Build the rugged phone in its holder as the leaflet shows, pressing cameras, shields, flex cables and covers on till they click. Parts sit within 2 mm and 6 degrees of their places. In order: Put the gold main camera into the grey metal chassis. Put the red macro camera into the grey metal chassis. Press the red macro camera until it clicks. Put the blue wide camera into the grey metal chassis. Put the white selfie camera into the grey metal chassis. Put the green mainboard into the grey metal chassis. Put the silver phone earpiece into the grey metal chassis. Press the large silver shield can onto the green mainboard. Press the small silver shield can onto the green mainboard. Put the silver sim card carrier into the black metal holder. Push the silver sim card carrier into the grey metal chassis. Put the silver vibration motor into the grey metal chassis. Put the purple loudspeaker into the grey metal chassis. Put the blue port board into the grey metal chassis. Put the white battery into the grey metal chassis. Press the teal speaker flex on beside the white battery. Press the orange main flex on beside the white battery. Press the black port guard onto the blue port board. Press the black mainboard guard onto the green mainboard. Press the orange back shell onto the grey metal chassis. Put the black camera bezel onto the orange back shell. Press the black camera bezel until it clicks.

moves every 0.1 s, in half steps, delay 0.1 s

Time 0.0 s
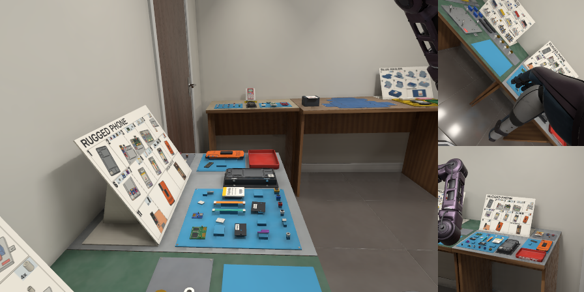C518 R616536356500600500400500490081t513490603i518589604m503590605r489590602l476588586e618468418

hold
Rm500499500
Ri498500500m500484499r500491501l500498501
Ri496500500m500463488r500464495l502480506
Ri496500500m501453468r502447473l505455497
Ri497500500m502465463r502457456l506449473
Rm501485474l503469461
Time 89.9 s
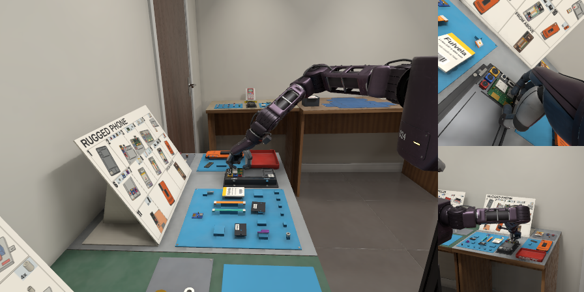C518 R515598461500600500400500509011t514522591i514556591m505536562r492534555l482533550e590524491

R502506498
R502502498i500501501
R502496498i500502501
R502492498
R500492498
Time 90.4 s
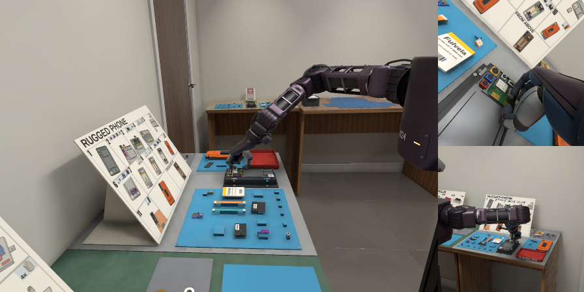C518 R515598461500600500400500509011t514522591i515556591m505536562r492534555l482533550e591524491

R500494498
Ri500499500
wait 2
R497490492t499497500i499503500
R491482487496500500500
R476482472490502499500
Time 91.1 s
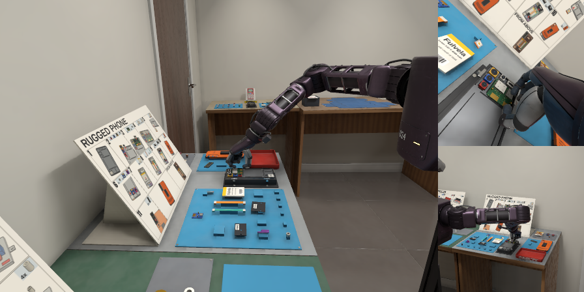C518 R515597461500600500400500509012t514522591i514557592m505536562r492534555l482533550e590524491

R462490459484504497500t500499500
R451496446476506496500e453496472
R447500442470508497500
R447500442466508497500
R449498444466508497500
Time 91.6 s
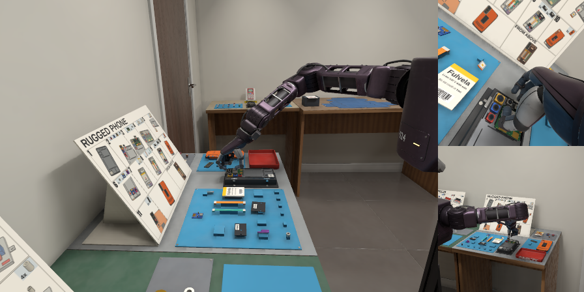C518 R506595451502599484401504512015t514520591i514559592m505536562r492534555l482533550e582523486

R449500444466508497500
R447502444466510499500
R451512446470508499500
R460520453476506498500
R473528468484504499500
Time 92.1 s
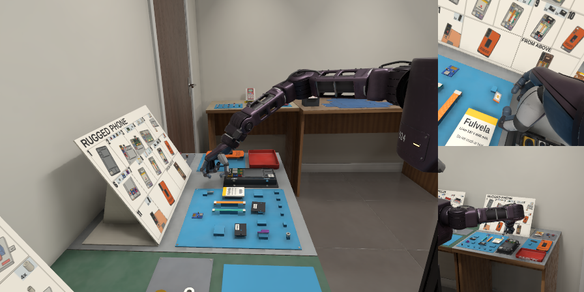C518 R493596437502590457402511517015t514520591i514559592m505536562r492534555l482533550e572528478

R487530483490504501500
R496522494
R500510496
hold
R502500498
